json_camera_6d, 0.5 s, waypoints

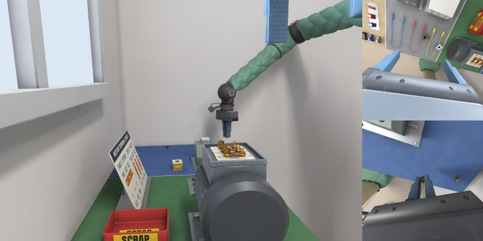R 224 70 1310, 2 99 17, -53 -13 84, 12. L 103 -82 212, 3 99 16, -11 -16 98, 110. Base. Camera 389, -3 -99 -16
{"right": {"position": [0.224, 0.070, 1.310], "rotation": [-0.846, 0.110, -0.523, -0.533, -0.128, 0.836], "gripper": 0.012}, "left": {"position": [0.103, -0.082, 0.212], "rotation": [-0.994, 0.045, -0.102, -0.108, -0.160, 0.981], "gripper": 0.110}, "base": [0.000, 0.000, 0.000]}

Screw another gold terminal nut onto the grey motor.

{"right": {"position": [0.211, 0.006, 1.220], "rotation": [-0.414, 0.160, -0.896, -0.910, -0.045, 0.412], "gripper": 0.000}, "left": {"position": [0.102, -0.081, 0.213], "rotation": [-0.994, 0.045, -0.102, -0.108, -0.161, 0.981], "gripper": 0.110}, "base": [0.000, 0.000, 0.000]}
